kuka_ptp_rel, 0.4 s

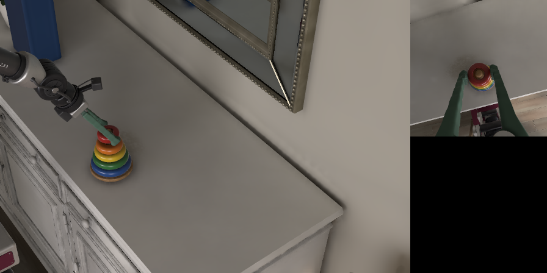R joints 10 -1 5 134 -1 15 1, 479 -39 131, 52 -5 -85, -8 -100 1, 56. Torso joints 188. Camera -136 -1199 1320, 46 57 -68, 79 -61 3

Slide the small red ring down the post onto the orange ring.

PTP_REL {A1 0.12, A2 1.31, A3 0.17, A4 0.98, A5 -0.82, A6 -2.26, A7 0.77}
GRIP(53.0)
